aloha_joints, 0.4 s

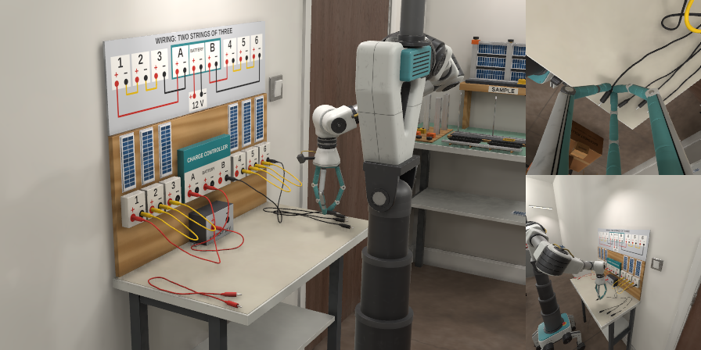R joints 21 79 -56 122 61 -69 124, 368 -415 875, -1 0 -100, 20 -98 0, 4, tips 0 -11 199, 3 4 198, -7 6 198. Torso joints 513. Base. Camera -625 1631 1631, 49 -83 -27, -86 -51 0
[0.367, 1.372, -0.970, 2.137, 1.061, -1.204, 2.163, 0.02, 0.000, -0.011, 0.199, 0.003, 0.004, 0.198, -0.007, 0.006, 0.198, 0.513, 0.000, 0.000, 0.000]

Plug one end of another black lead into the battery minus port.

[0.528, 1.245, -1.022, 2.155, 1.065, -1.393, 1.579, 0.00, 0.000, -0.003, 0.197, -0.003, -0.002, 0.195, -0.001, 0.000, 0.196, 0.513, 0.000, 0.000, 0.000]
